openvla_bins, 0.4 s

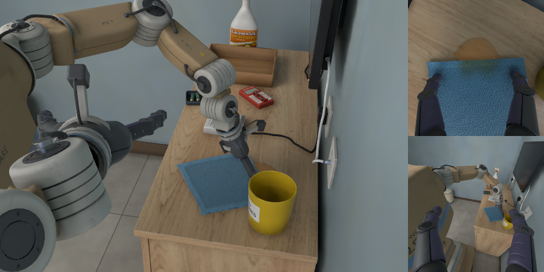R -131 -24 624, -6 -29 96, 100 -1 6, 126, tips 0 -74 146, 0 74 147. L 115 92 1260, 34 68 65, 34 56 -76, 126, tips 0 74 146, 0 -75 146. Camera 1633, 1 -81 -59

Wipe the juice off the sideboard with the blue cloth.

128 128 128 128 128 128 255 128 128 128 128 128 128 159 121 137 129 130 124 255 128 128 128 128 128 128
